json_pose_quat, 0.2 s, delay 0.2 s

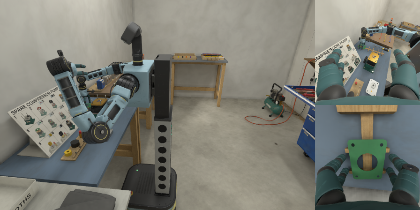R 568 -223 26, -1 0 -100, -17 99 0, 95, tips 18 -56 131, 19 55 131, -19 55 131, -19 -55 131. L 345 240 420, 33 -87 -36, -90 -41 16, 112, tips 19 66 131, 19 -66 131, -19 -66 131, -19 66 131. Base. Camera -204 1111 667, 11 -90 -42, -99 -12 0
{"right": {"position": [0.568, -0.223, 0.026], "rotation": [0.003, 0.084, -0.997, 0.000], "gripper": 0.095, "thumb": [0.018, -0.056, 0.131], "index": [0.019, 0.055, 0.131], "middle": [-0.019, 0.055, 0.131], "ring": [-0.019, -0.055, 0.131]}, "left": {"position": [0.345, 0.240, 0.420], "rotation": [0.361, 0.717, -0.407, 0.436], "gripper": 0.112, "thumb": [0.019, 0.066, 0.131], "index": [0.019, -0.066, 0.131], "middle": [-0.019, -0.066, 0.131], "ring": [-0.019, 0.066, 0.131]}, "base": [0.000, 0.000, 0.000]}

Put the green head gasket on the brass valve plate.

{"right": {"position": [0.567, -0.223, 0.019], "rotation": [0.002, 0.084, -0.997, 0.000], "index": [0.019, 0.056, 0.131], "middle": [-0.019, 0.056, 0.131], "ring": [-0.019, -0.056, 0.131]}, "left": {"rotation": [0.361, 0.718, -0.407, 0.435]}}
